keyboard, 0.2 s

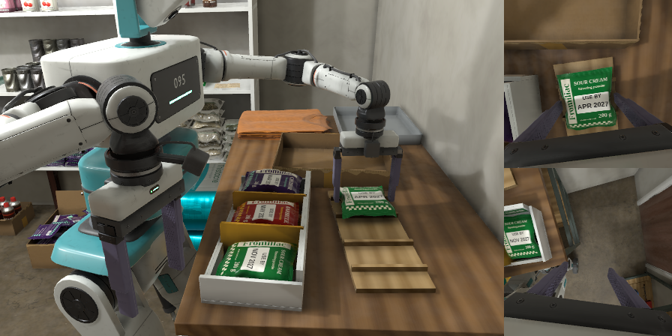R -150 392 497, 0 100 0, -44 0 -90, 97. L 267 514 971, 0 100 0, 100 0 -1, 125. Base. Camera 560, -1 40 91, 100 3 0

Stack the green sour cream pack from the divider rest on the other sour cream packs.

L> f5
